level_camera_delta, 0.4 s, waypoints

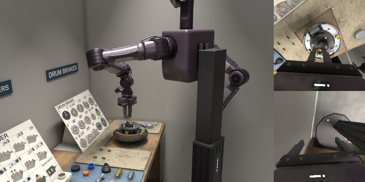R 447 775 1500, 1 100 1, 3 1 -100, 110. L -66 487 1374, -1 100 -1, 75 1 66, 23. Base. Camera 1502, 0 24 97, 100 2 0

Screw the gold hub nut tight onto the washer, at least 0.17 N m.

R500500500 L515508506499491499490 B500500500
